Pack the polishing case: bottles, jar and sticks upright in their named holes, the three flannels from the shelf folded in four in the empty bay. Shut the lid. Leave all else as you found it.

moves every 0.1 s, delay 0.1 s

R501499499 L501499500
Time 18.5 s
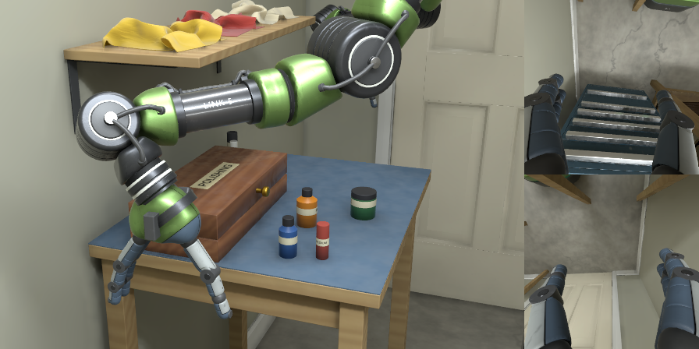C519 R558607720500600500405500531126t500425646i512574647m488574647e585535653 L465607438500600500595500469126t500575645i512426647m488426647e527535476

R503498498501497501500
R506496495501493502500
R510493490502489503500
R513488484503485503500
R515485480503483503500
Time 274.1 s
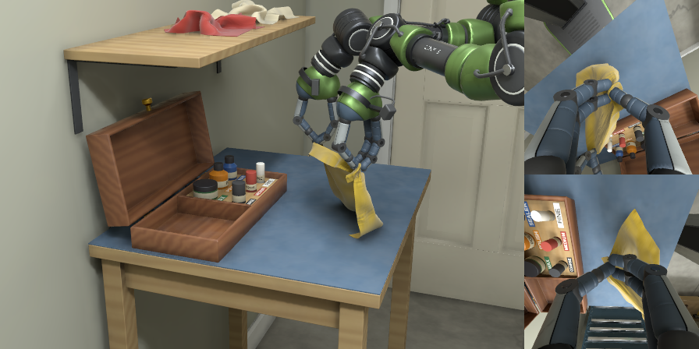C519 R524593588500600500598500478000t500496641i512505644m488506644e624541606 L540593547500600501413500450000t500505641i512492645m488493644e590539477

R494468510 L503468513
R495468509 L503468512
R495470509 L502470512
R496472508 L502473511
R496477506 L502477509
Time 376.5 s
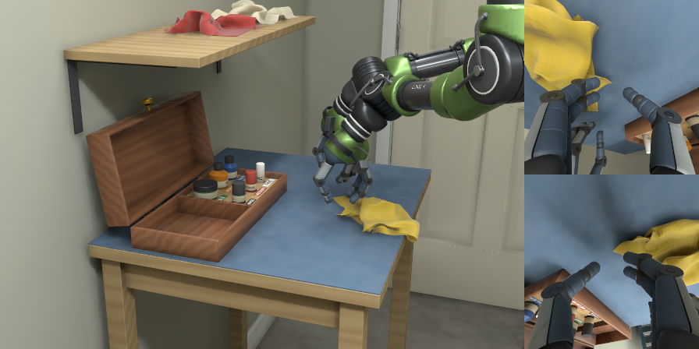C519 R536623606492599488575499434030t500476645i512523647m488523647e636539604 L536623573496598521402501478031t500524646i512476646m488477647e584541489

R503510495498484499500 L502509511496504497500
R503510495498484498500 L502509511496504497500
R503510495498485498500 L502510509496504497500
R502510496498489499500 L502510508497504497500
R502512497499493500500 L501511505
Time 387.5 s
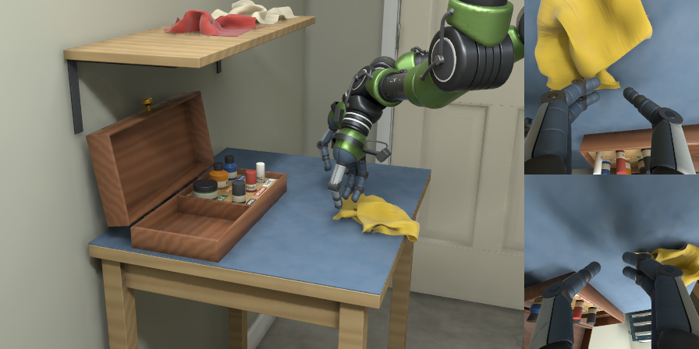C519 R539622618482595476578499438030t500475646i512523646m488523646e640538596 L539625576494600505445501417032t500525645i512476647m488476647e577541510

R502498503 L502498499499487500500
R501498502 L502499498499491500500
L501499499
R501499500
hold
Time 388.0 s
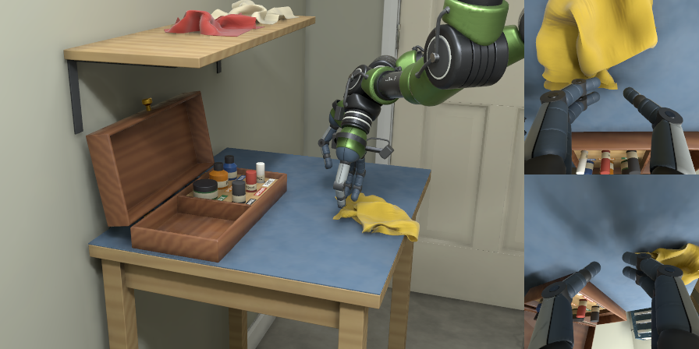C519 R540621619481595476577499436030t500475646i512523646m488523646e640538595 L539625576494600503456500410032t500525645i512476647m488476647e576541513

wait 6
L500502501501499499500
L499506502501498498500
L499510504501497497500
L499513504501496497500
L499514503501497497500
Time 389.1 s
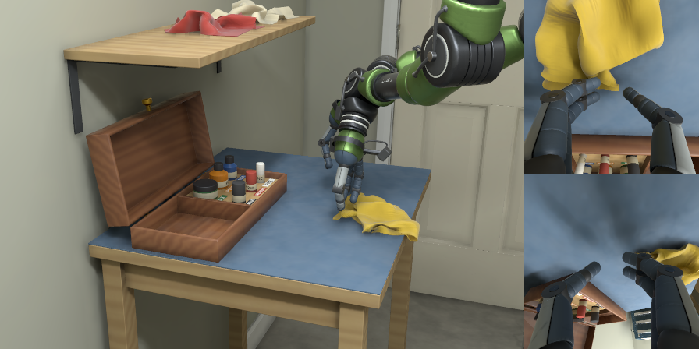C519 R540621619481595476577499436030t500475646i512523646m488523646e640538595 L539628577497600504458502409032t500525645i512476647m488476647e575540515

L499513502501498498500
L500511500
L501508500
L501505499
hold
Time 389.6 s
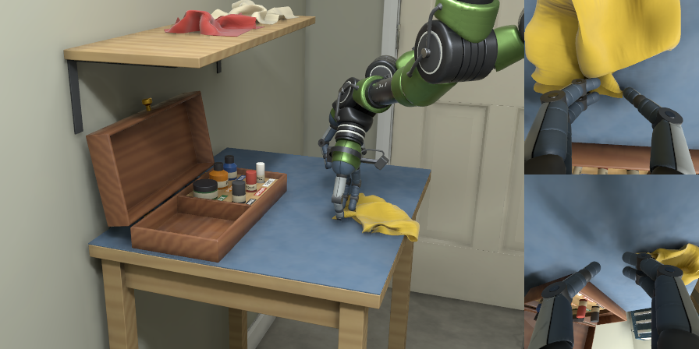C519 R540621619481595476577499436030t500475646i512523646m488523646e640538595 L539633578498600504460503408032t500525645i512476647m488476647e573540518

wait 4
L501500500
hold
hold
L501500499
hold
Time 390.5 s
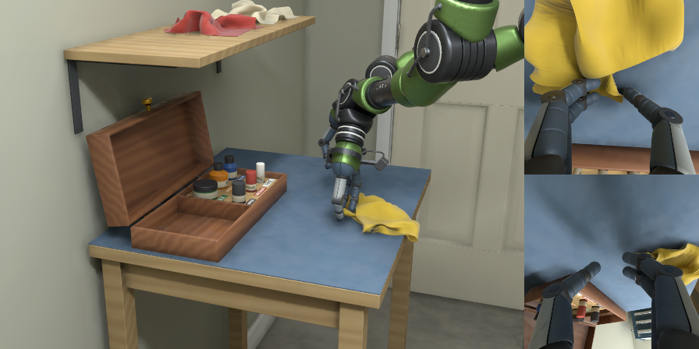C519 R540621619481595476577499436030t500475646i512523646m488523646e640538595 L539633578498600504460503408032t500525645i512476647m488476647e573539518

hold
Lt500496500i500505500m500505500
hold
Lt500496500i500505500m500505500
Lt500496500i500505500m500505500
L500500499t500496500i500505500m500505500
Lt500496500i500505500m500505500
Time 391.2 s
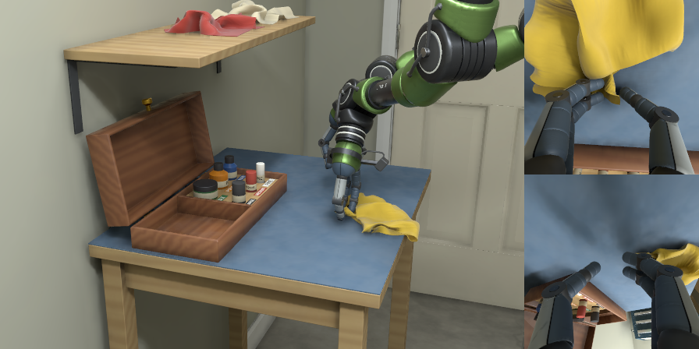C519 R540621619481595476577499436030t500475646i512523646m488523646e640538595 L539633578498600504460503408019t500519645i512482647m488483647e573539518

Lt500496500i500505500m500505500
L501501499t500496500i500505500m500505500
Lt500496500i500506500m500505500
L501500499t500496501i500506500m500505500
Lt500495500i500506499m500506499
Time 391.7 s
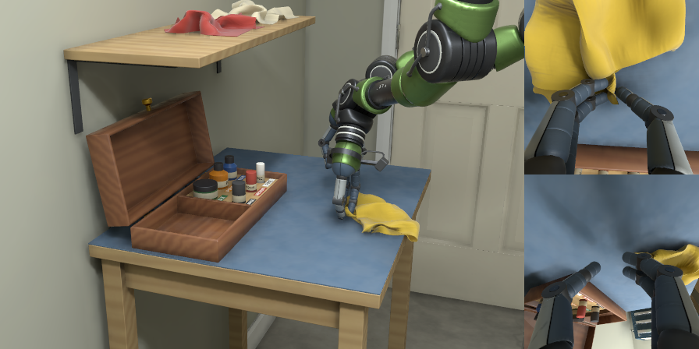C519 R540621619481595476577499436030t500475646i512523646m488523646e640538595 L539633578498600505460504408009t500514646i512488647m488488648e573539518

Lt500494500i500507499m500507499
Lt500495499i500506499m500505499
Lt500498499i500505500m500504498
Li500505500
Li500506500
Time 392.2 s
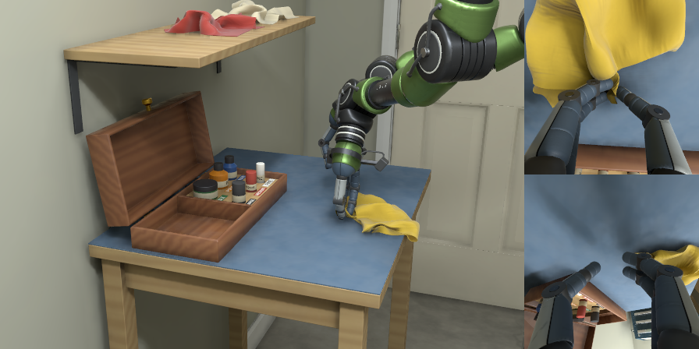C519 R540621619481595476577499436030t500475646i512523646m488523646e640538595 L539633578498600505460504408006t500514646i512494647m488488648e573539518

Lt500494498i500504499m500506498
Lt500483492i500511494m500514494
Lt500474486i500518489m500522489
Lt500473484i500520488m500525487
Lm500518491
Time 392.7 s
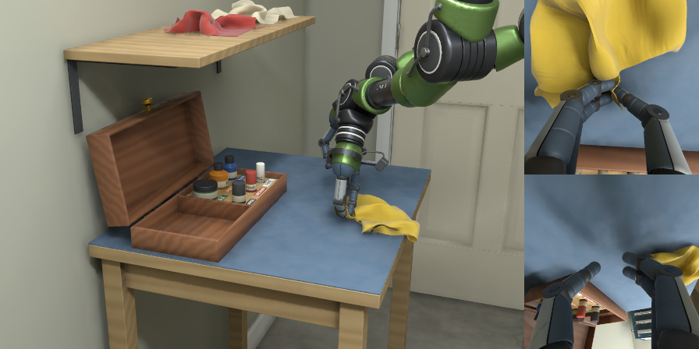C519 R540621619481595476577499436030t500475646i512523646m488523646e640538595 L539633578498600504460503408000t500508644i512496646m488496644e573539518

hold
L500501499
hold
L500500499
L501500499
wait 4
L500497498500501501500
L500494497500503501500
L500490495499504502500
L499487495499505503500
L499486494499506503500
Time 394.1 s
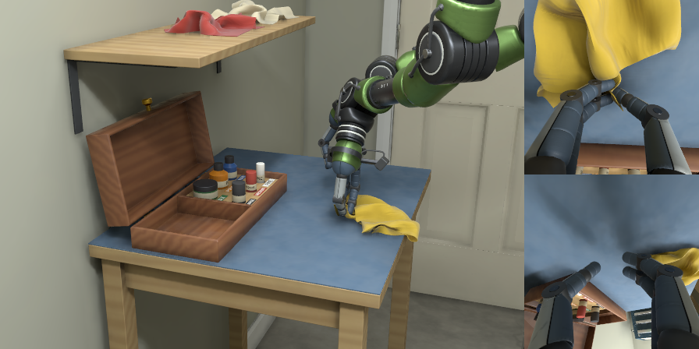C519 R540621619481595476577499436030t500475646i512523646m488523646e640538595 L538631577497600504457502410000t500507643i512496646m488497644e574540516

L499487494500506503500
L499489495500505502500
L500491496500504502500
L500494498
hold
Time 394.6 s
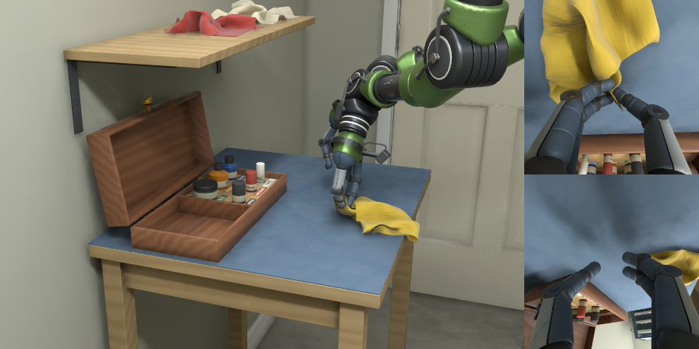C519 R540621619481595476577499436030t500475646i512523646m488523646e640538595 L538626575494600504450500413000t500507643i512496646m488497644e576541511

hold
hold
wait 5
L500494499500502500500
L498488498500505501500
L497480496501507501500
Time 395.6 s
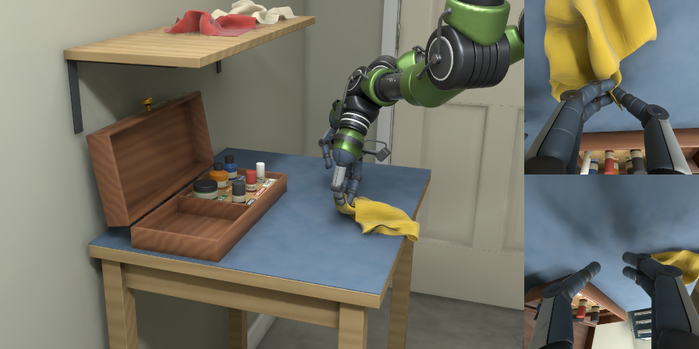C519 R540621619481595476577499436030t500475646i512523646m488523646e640538595 L537624575493600504448500415000t500507643i512496646m488497644e576541510

L496476495501509502500
L496472495502510502500
L496472495502511502500
L495471496502511502500
L495472496501511502500
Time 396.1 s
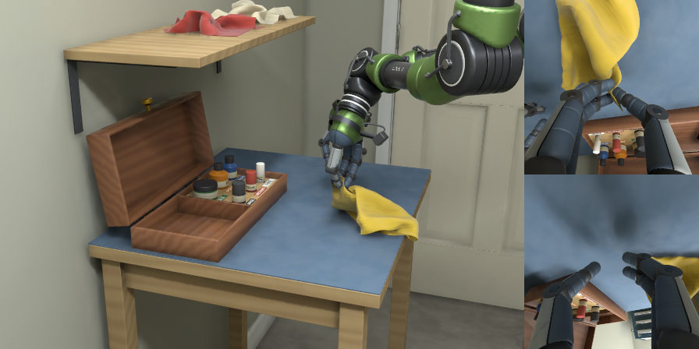C519 R540621619481595476577499436030t500475646i512523646m488523646e640538595 L535613573492599508436501423000t500507643i512496646m488497644e579542503

L495471496501511502500
L494472497501510502500
L493472498501510502500
L493472499501510501500
L492472501501510501500
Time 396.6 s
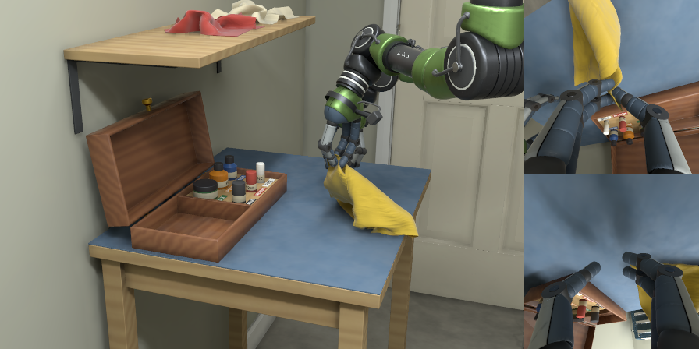C519 R540621619481595476577499436030t500475646i512523646m488523646e640538595 L532601572491599510425500434000t500507643i512496646m488497644e581542497

L491472502501509501500
L491473502501508501500
L491473502501508501500
L491473502501509501500
L491473503501509501500
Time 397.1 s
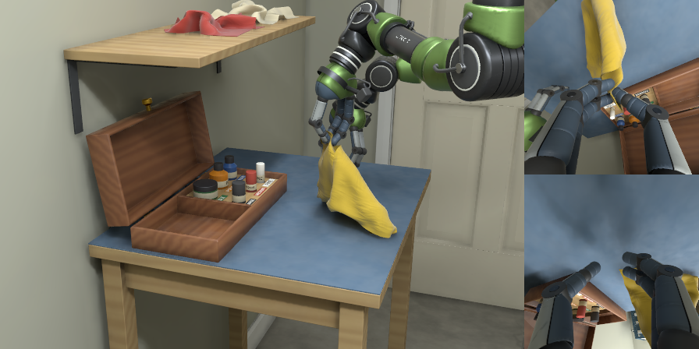C519 R540621619481595476577499436030t500475646i512523646m488523646e640538595 L528589574491599513417500445000t500507643i512496646m488497644e581542497

L491473503501508501500
L491473503501508500500
L491475502501508500500
L492477502501507501500
L493480502501506501500
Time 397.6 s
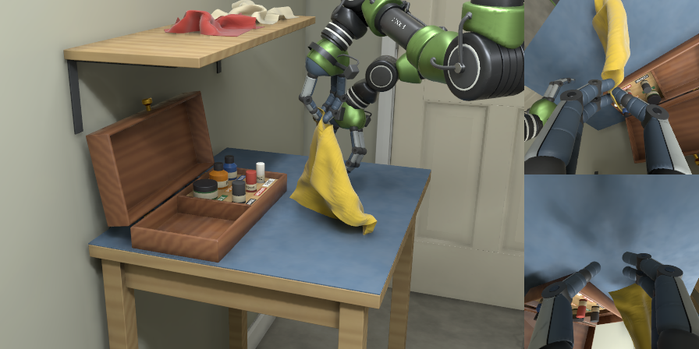C519 R540621619481595476577499436030t500475646i512523646m488523646e640538595 L524578575493599515411500455000t500507643i512496646m488497644e580542498

L495484501500505501500
hold
L499496500
hold
hold
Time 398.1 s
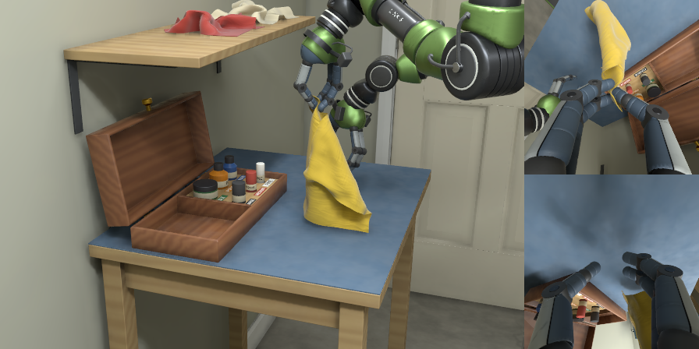C519 R540621619481595476577499436030t500475646i512523646m488523646e640538595 L523574576493598516409500459000t500507643i512496646m488497644e580542500

hold
hold
hold
hold
hold
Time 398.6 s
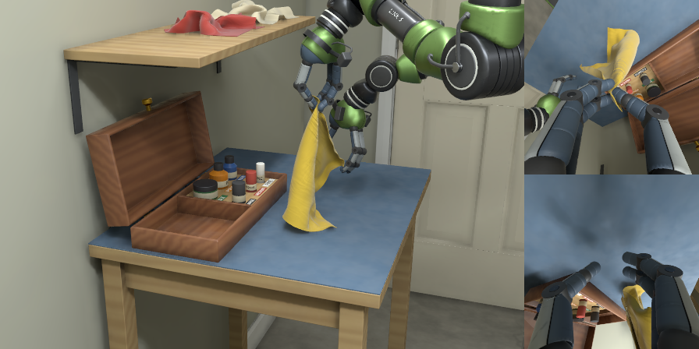C519 R540621619481595476577499436030t500475646i512523646m488523646e640538595 L522574576493598516409500459000t500507643i512496646m488497644e580542500

L501499499
hold
hold
hold
hold
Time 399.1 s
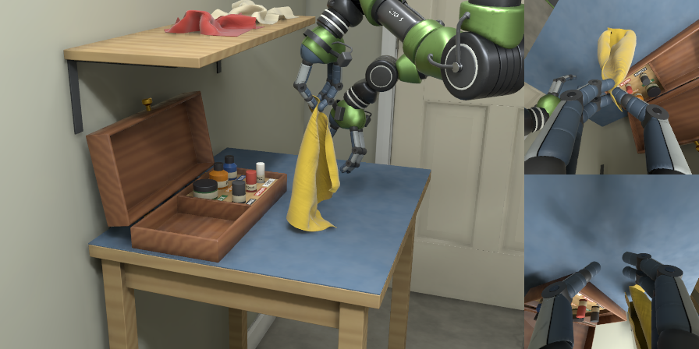C519 R540621619481595476577499436030t500475646i512523646m488523646e640538595 L523574575493598516409500459000t500507643i512496646m488497644e580542500

hold
hold
hold
hold
hold
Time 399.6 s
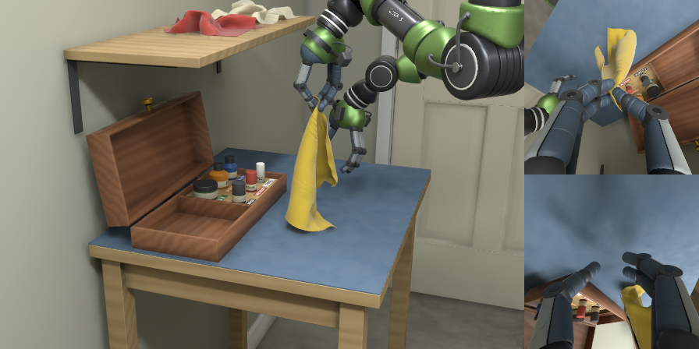C519 R540621619481595476577499436030t500475646i512523646m488523646e640538595 L523574575493598516409500459000t500507643i512496646m488497644e580542500

hold
hold
hold
hold
hold
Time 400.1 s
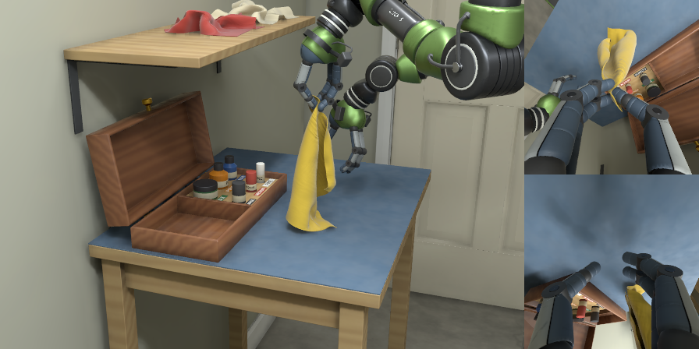C519 R540621619481595476577499436030t500475646i512523646m488523646e640538595 L523574575493598516409500459000t500507643i512496646m488497644e580542500

hold
hold
hold
hold
hold
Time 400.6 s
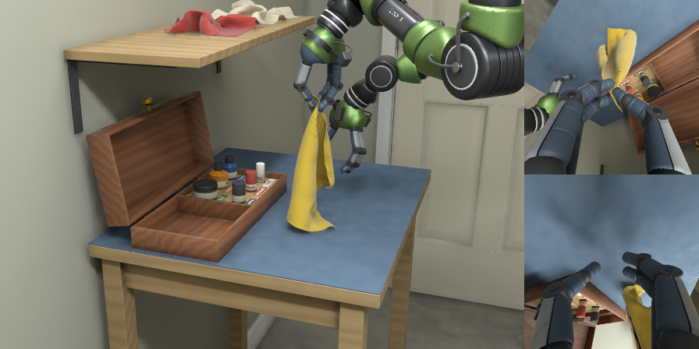C519 R540621619481595476577499436030t500475646i512523646m488523646e640538595 L523574575493598516409500459000t500507643i512496646m488497644e580542500

hold
hold
hold
hold
hold
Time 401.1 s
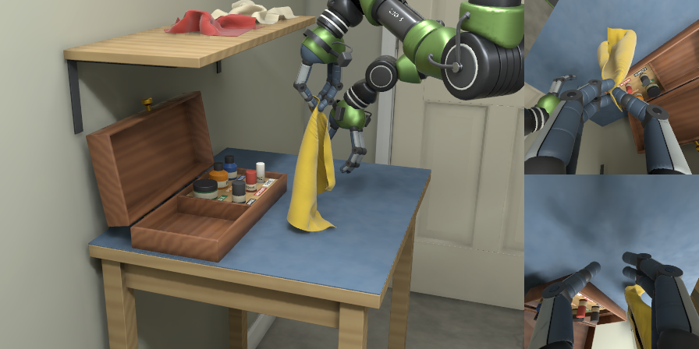C519 R540621619481595476577499436030t500475646i512523646m488523646e640538595 L523574575493598516409500459000t500507643i512496646m488497644e580542500

hold
hold
hold
hold
hold
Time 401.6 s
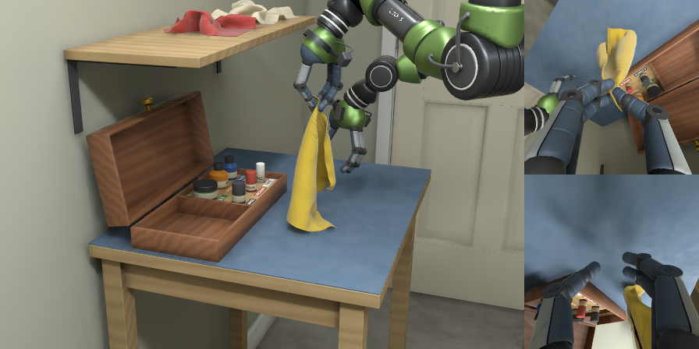C519 R540621619481595476577499436030t500475646i512523646m488523646e640538595 L523574575493598516409500459000t500507643i512496646m488497644e580542500

hold
hold
R500500499499501501500t500501500
R499500496496501501500t500503499i500499500m500499500
R497499492493502502500t500510497i500493498m500493498
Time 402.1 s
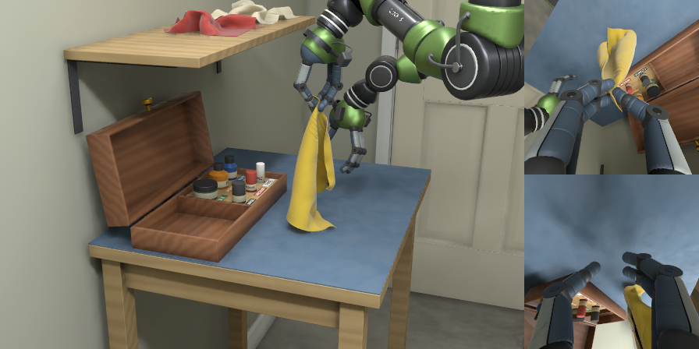C519 R539621619481595474576498435029t500476645i512523646m488523646e640538595 L523574575493598516409500459000t500507643i512496646m488497644e580542500

R494499487488503503500t500502500i500499500m500499500
R493499484485504504500t500508497i500493498m500493498
R492499482483504505500t500497501i500500501m500501501
R492499482483504505500t500503500i500498500m500498500
R492499482482505505500t500496502i500502501m500502501
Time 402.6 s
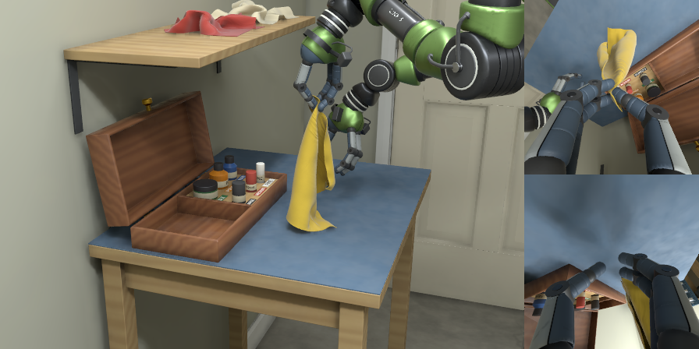C519 R536621612474586456573488433019t500482644i512519646m488519646e638538594 L523574575493598516409500459000t500507643i512496646m488497644e580542500

R491499482482505504500
R492500482483504504500
R493499484485503504500
R495500487488503503500
R496499490491503503500t500499500
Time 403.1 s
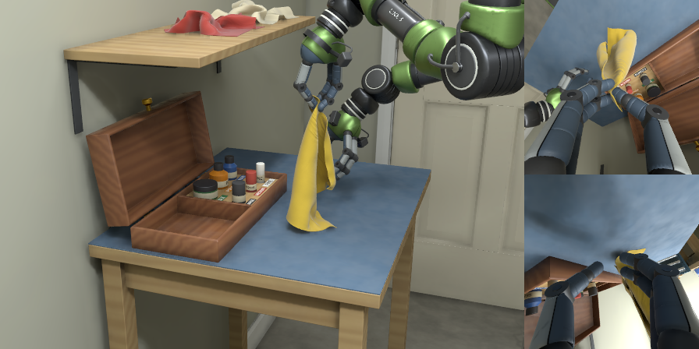C519 R532621604466572439570476433023t500480645i512519646m488519646e635539595 L522574575493599516409500459000t500507643i512496646m488497644e580542500

R497499493494502502500
hold
hold
hold
hold
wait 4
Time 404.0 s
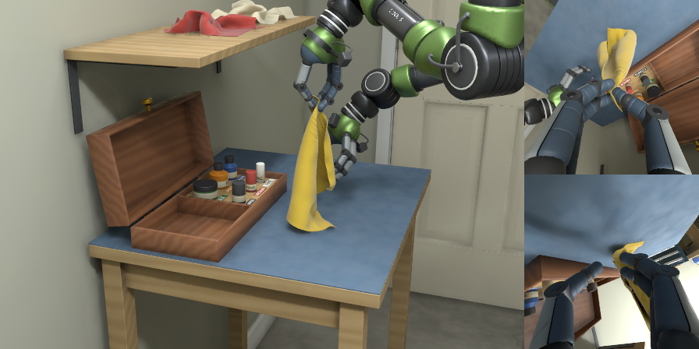C519 R531621603464568436569473433024t500479645i512519646m488519646e634539595 L523574575493598516409500459000t500507643i512496646m488497644e580542500

hold
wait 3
R499501497
R497502493
R493503490
R491503488
